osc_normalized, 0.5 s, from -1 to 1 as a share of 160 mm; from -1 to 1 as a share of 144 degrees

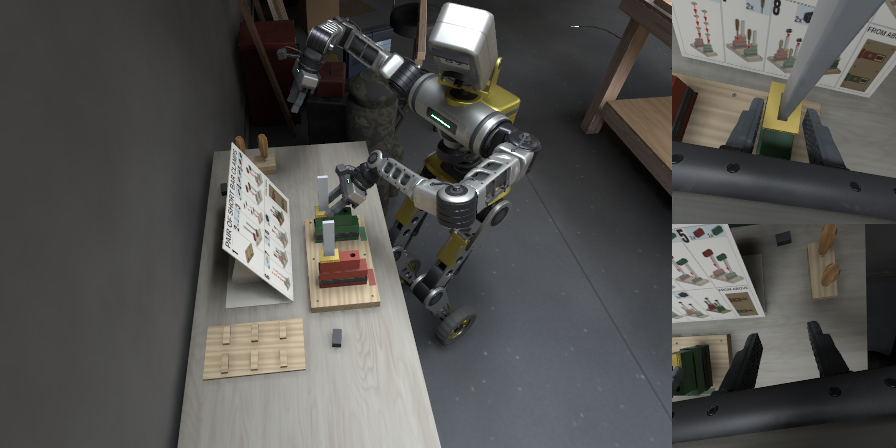R 386 -358 331, 40 -15 -91, -34 -94 0, 49. L 456 -62 163, 62 -32 -72, -48 -88 -1, 43. Base. Camera 962 722 1102, -38 -56 -74, -82 57 -1

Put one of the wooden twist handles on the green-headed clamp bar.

[0.035, -0.071, -0.025, -0.003, 0.008, 0.014, 0.11, -0.044, 0.026, 0.074, 0.000, 0.000, 0.000, 0.03, 0.000, 0.000, 0.000]
